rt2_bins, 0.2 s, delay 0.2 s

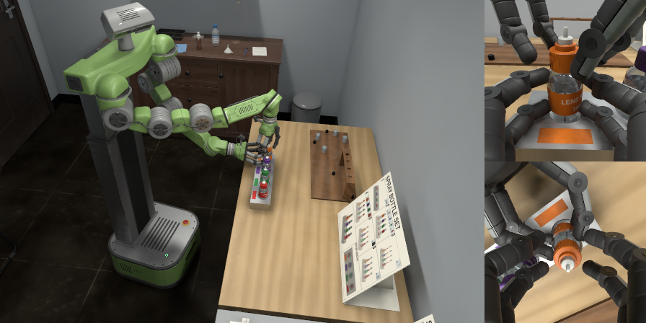R 617 129 115, 0 -1 -100, 38 93 -1, 37, tips 18 -26 146, 18 26 147, -18 26 147, -18 -26 147. L 610 126 70, 98 20 -9, 20 -98 0, 26, tips 19 21 146, 18 -22 145, -18 -22 146, -18 22 146. Base. Camera 950 -1288 1254, -23 73 -65, 95 32 2

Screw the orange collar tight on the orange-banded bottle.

0 128 128 128 128 128 128 234 128 135 128 128 120 128 128 120 128 128 136 128 128 128 128 128 128 128 232 128 128 128 128 128 128 128 128 128 128 128 128 128 128 128
